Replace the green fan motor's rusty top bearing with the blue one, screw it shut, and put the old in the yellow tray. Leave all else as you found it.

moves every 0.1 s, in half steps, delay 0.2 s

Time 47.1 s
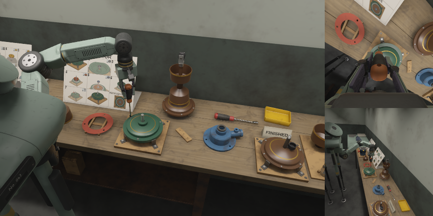C541 R465680483500600500588500548030e378635466

R500506503499380502500e500500500
R499506502499380502500e502506504
R499506502499378502500e498498499
R497506500500380500500e499506502
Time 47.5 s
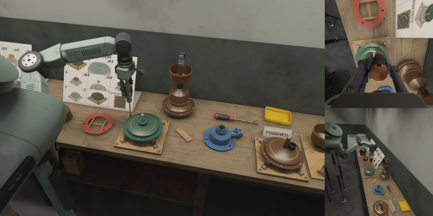C541 R465680484500600500523500597030e378635466

R497506500499382502500e498500499
R499506502499378502500e500506503
R499506502499378502500e498498499
R497506500500382500500e499504502
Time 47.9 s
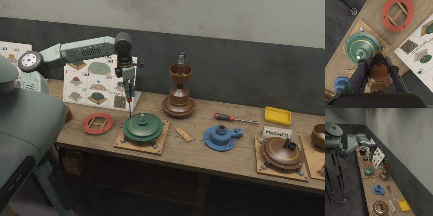C541 R465680484500600501443500582030e378635466

R497506500500380500500e496500499
R497506500500382500500e497506503
R498506499499378502500e498498499
R498506499499378502500e498494496
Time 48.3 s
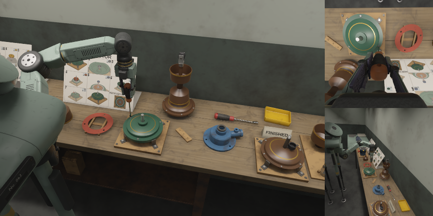C541 R465680484500600500401500512030e377635466

R498506499500380500500e499506502
R498506499500388500500e499504502
R500506500499428502500
R500506500499470502500
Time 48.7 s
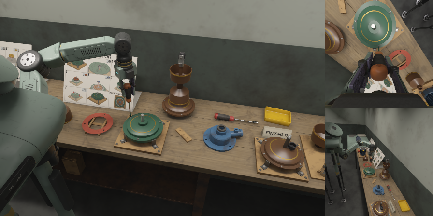C541 R464680484500600500425501434030e377635466

hold
hold
R499498502500516500500
R499492502499540502500
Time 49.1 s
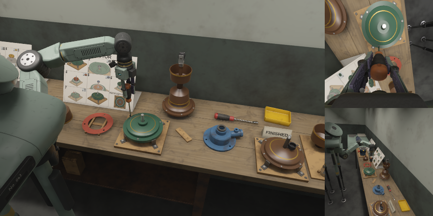C541 R464680484500600500449500414030e377634465

R499492502499578502500
R502496501500606500500
R502500501500620500500e507544521
R503500500500626500500
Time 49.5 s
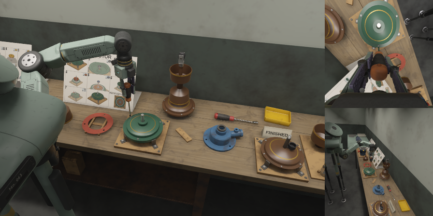C541 R464679484500600500427500432030e378636467

R503500500500626500500e505516507
R502500501500624500500
R500498500500624500500e500492497
R503500500500624500500
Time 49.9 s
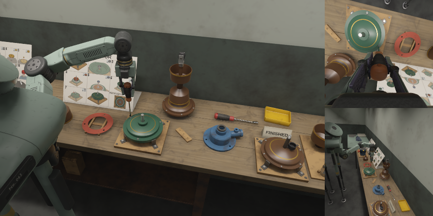C541 R465679484500600500401500513030e379643470

R501500498500624500500e501494498
R501500498500624500500e502502501
R501498498500624500500e500492497
R503500497498626499500e500500500
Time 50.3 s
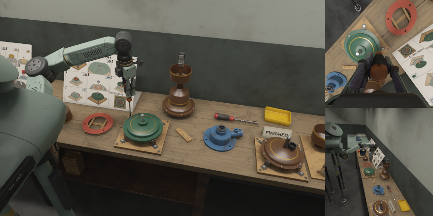C541 R465679484500600500448500586030e379644470

R500500497500626500500e500500500
R498500499500626500500e500502500
R498500499500624500500e498498499
R498500499499626502500e500498500
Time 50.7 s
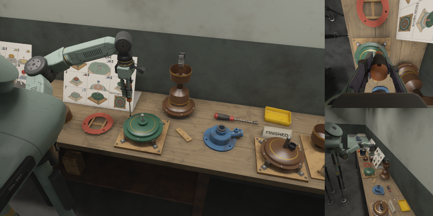C541 R465679484500600500534500594030e379643470

R498498499500626500500e500498500
R498500499500626500500e498498499
R498500499500624500500e502506501
R498500499500624500500e500500500
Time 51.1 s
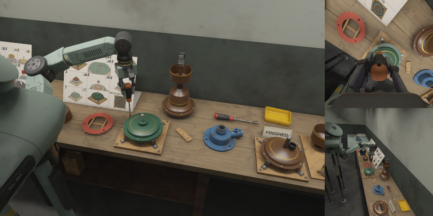C541 R465679483500600500595500532030e379643470

R500506500500616500500e500508503
R499512502500598500500e495492496
R500510500500518500500e492474488
R500504500500438500500e493468487
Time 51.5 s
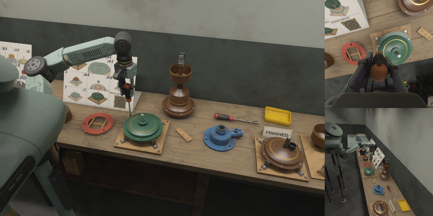C541 R465679483500600500585500447030e379644470

R502504501500392500500
R502504501499380502500
R502504501499382502500
R500504500502382501500e501492496
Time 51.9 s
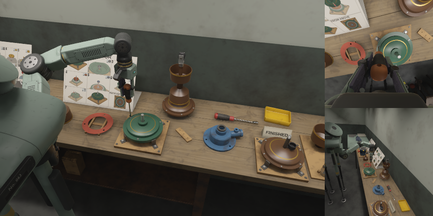C541 R465680483500600500595500468030e378638468

R500504500500382500500
R500504503499378502500e502508504
R500506503499380502500e503506505
R500506503499382502500e502512507
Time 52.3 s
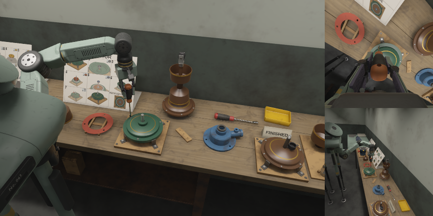C541 R465680483500600501587499549030e377634466

R499506502500380500500e500502500
R499506502500380500500e500506503
R499506502499380502500e500500500
R499506502499382502500e500504503
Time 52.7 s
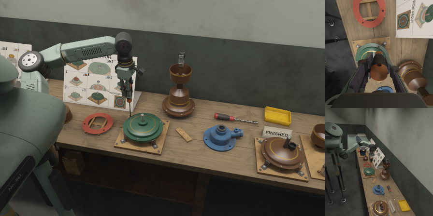C541 R465680484500600500522500598030e378635466

R497506500500382500500e498500499
R497506500500380500500e499504502
R497506500499380502500e498500499
R499506502499382502500e500504503
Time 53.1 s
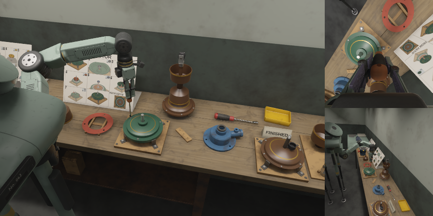C541 R465680484500600500442500582030e378635466

R498506499499380502500e498500499
R498506499500382500500e499504502
R498506499500380500500e497498497
R498506499500380500500e498498499
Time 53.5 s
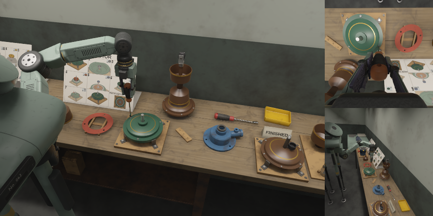C541 R465680484500600500401500512030e378635466

R498506499500380500500e499504502
R498506499500388500500
R499506502499428502500
R499506502499468502500
